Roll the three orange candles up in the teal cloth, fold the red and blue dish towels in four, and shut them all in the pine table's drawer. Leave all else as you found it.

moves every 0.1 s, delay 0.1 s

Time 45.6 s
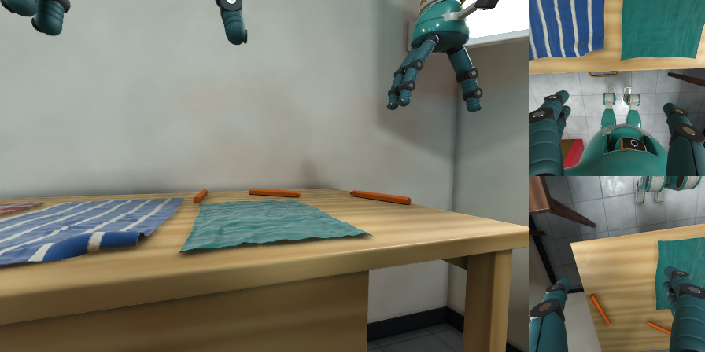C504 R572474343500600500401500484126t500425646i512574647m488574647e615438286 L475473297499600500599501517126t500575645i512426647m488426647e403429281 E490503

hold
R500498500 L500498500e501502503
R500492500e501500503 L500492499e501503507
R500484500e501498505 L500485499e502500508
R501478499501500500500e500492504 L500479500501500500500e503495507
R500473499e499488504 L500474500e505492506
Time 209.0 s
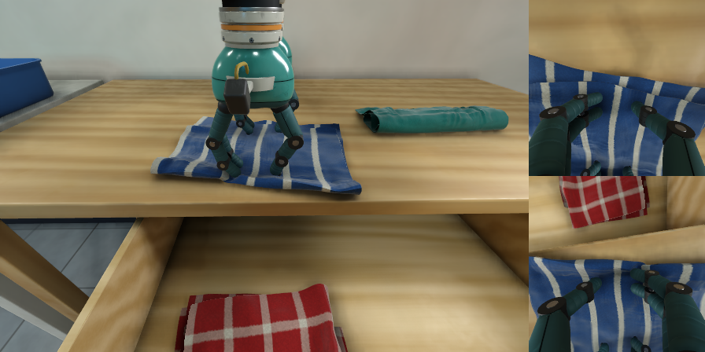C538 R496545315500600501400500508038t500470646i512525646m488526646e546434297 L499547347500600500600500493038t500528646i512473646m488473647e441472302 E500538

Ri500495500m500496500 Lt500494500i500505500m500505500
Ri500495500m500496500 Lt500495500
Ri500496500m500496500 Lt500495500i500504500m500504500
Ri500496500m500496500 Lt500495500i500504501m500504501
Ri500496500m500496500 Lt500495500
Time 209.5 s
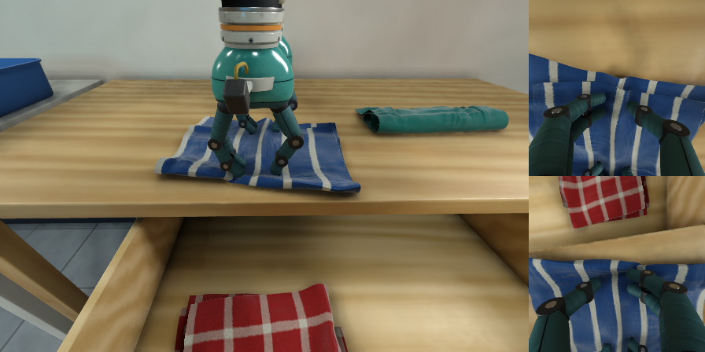C538 R496545315500600501400500508034t500470645i512520646m488521646e545434297 L499547347500600501600500492028t500522645i512477646m488477646e441472302 E500538

Ri500496500 Lt500495500i500504500m500504500
Ri500496500m500496500 L500509500t500495500i500504500m500505500
R501508500i500496501m500497501 Lt500495500i500504500
Ri500496501m500497501 Lt500495500i500504500m500504500
R502507500t500500501i500496500m500496500 Lt500501500i500503501m500504501
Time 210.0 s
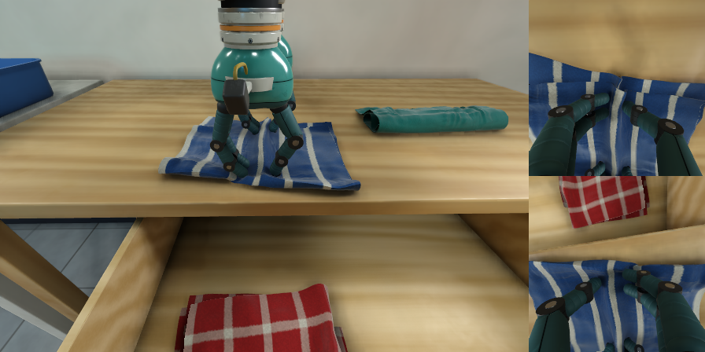C538 R495545315500600501400500508029t500469645i512515646m488516646e545434297 L499547347501600501600500492015t500515645i512483646m488483646e441473302 E500538

Ri500495500m500496500 Lt500502500i500503501
R502508500m500496500 Li500503501m500504501
Ri500496500m500496500 Li500504501m500504501
Ri500496501m500496501 Lm500504501
Ri500496501m500496501 Li500504500m500504500
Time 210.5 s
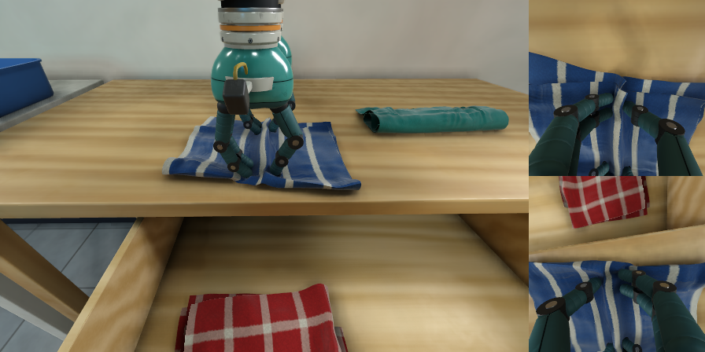C538 R496545315500600501400500508023t500469646i512509646m488510646e545434297 L499547347500600501600500493012t500517645i512488646m488488646e441472302 E500538

Ri500496500m500496500 Li500504500m500504500
Ri500495500m500495500 Lm500499500
R502507500i500495500m500496500 Lt500501501i500504501
Rm500496501 L500509500
R502508500i500497501m500496501 Lt500493498i500504499m500505499
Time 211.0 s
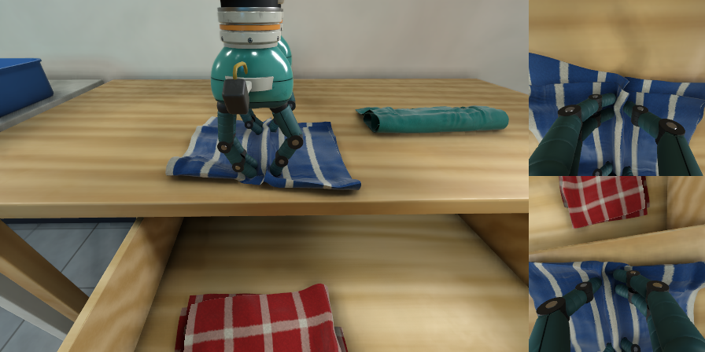C538 R496545315500600501400500508017t500469646i512502646m488504646e545434297 L499547347500600501600500493010t500517645i512491646m488489646e441472302 E500538

Rt500502500i500499500m500501500 Lt500485494i500510496m500512496
Rt500511497i500494497m500495497 Lt500478489i500515492m500517493
Rt500520494i500488494m500489494 Lt500481491i500515493
Rt500524492i500485492m500485492
hold
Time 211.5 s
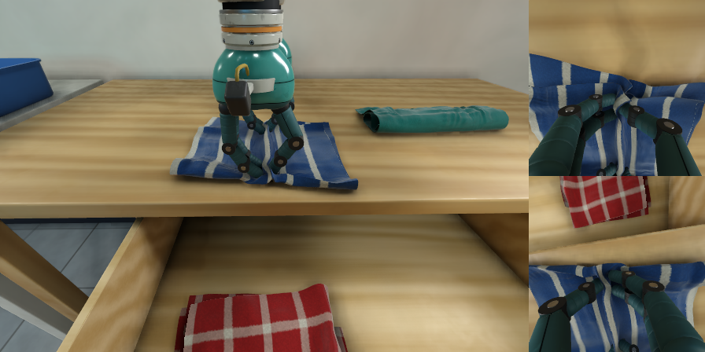C539 R496545315500600501400500508005t500476643i512496644m488499644e545434297 L499547347500600501600500493000t500510642i512492645m488495644e440473302 E500538

hold
Rm500486493
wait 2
R500505499t500517495m500487494 Lt500486494i500514494m500511495
R500503499t500516495i500493496m500488494 L499506500t500487494m500510495
R500498499t500515495 L499501500t500488495i500513495
R500491499m500488494 L499494500m500509496
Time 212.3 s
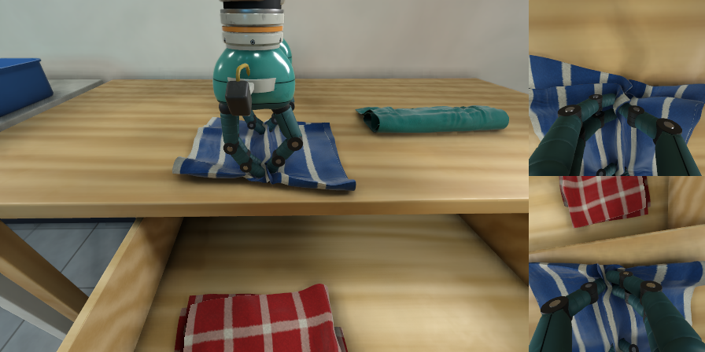C539 R496545315500600501400500508001t500478643i512493643m488500645e545434297 L499547347500600501600500492000t500510642i512492645m488495645e441472302 E500538

R500479501t500513496m500488494 L499480500
R500467501 L500466499t500490496
R501457501i500492496 L500456498m500510495
R502452501499498500500 L498452497499499500500i500514494
R505451499499492500500 L495451495499493500500
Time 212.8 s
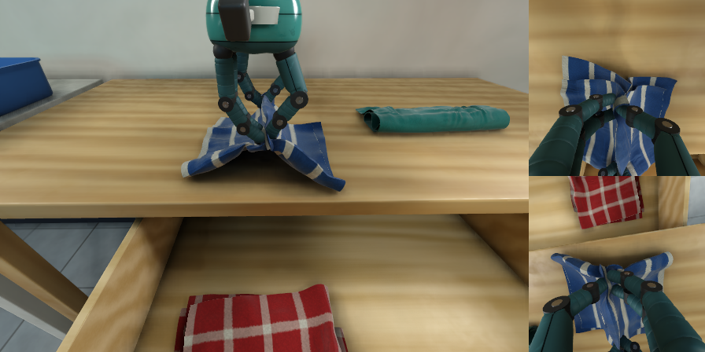C539 R496526315499600500400499507000t500480643i512495644m488498645e552422292 L499528346500600500600500493000t500507642i512491646m488494645e437462302 E500538

R508454496499486500500 L492454492499487500500
R510461491500481500500 L490461487499481500500
R512470487500477500500 L488469482499477501500
R513479484500476500500 L487480477499476501500
R512487482500475500500 L488487473499476500500
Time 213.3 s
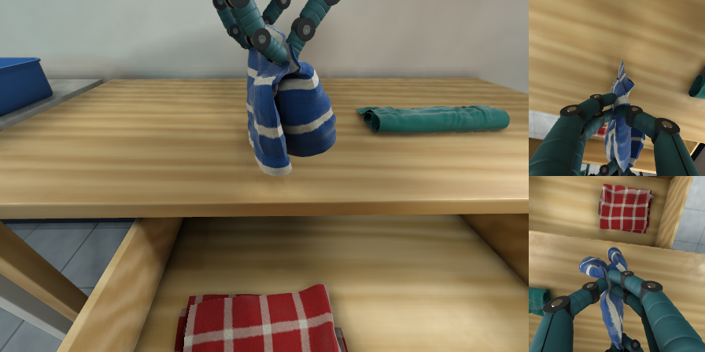C539 R501507310499600500403499476000t500480643i512495644m488498645e562414287 L494509339500600500597500524000t500507642i512492647m488494645e430452301 E500538

R512493480500475500500 L489494469499475500500
R511497479500476500500 L489497467499475500500
R511499479499476500500 L489500465499475500500
R510501479499475500500 L490502463499475501500
R509502479500476500500 L492503461499475501500
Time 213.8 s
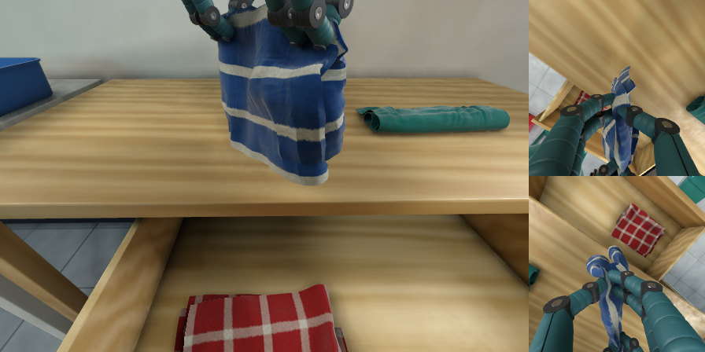C539 R508504298499600500428499431000t500480643i512495644m488497645e574412284 L487507320500600500573500568000t500507642i512492647m488494645e415447297 E500538

R508502479500476500500 L493503460499475500500e485492493
R508503479499476500500 L493503459499475500500
R507504480499476500500 L493503459499475500500
R506504482500475501500e504502499 L495504459499475500500
R504504483500475501500 L496505459499475500500
